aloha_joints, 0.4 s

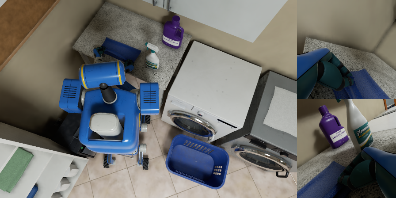R joints 12 3 -53 108 -63 -104 147, 501 -46 886, 92 4 -39, 4 -100 0, 0, tips 18 37 124, 17 51 126, 6 45 62. L joints 4 18 -20 115 -26 -54 121, 612 176 887, 80 -46 -39, -49 -87 1, 0, tips 12 -38 124, 17 -53 126, 6 -45 63. Torso joints 587. Base. Camera -331 -221 2282, 35 1 -94, 4 -100 1
[0.069, 0.315, -0.348, 2.006, -0.462, -0.946, 2.114, 0.00, 0.012, -0.038, 0.124, 0.017, -0.053, 0.126, 0.006, -0.045, 0.063, 0.212, 0.056, -0.933, 1.892, -1.105, -1.814, 2.564, 0.00, 0.018, 0.037, 0.124, 0.017, 0.051, 0.126, 0.006, 0.045, 0.062, 0.587, 0.000, 0.000, 0.000]

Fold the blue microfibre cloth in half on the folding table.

[0.070, 0.311, -0.346, 1.988, -0.472, -0.934, 2.120, 0.00, 0.021, -0.078, 0.102, 0.026, -0.011, 0.099, 0.006, -0.045, 0.063, 0.212, 0.058, -0.932, 1.890, -1.106, -1.815, 2.564, 0.00, 0.021, 0.077, 0.102, 0.026, 0.011, 0.099, 0.006, 0.045, 0.063, 0.587, 0.000, 0.000, 0.001]
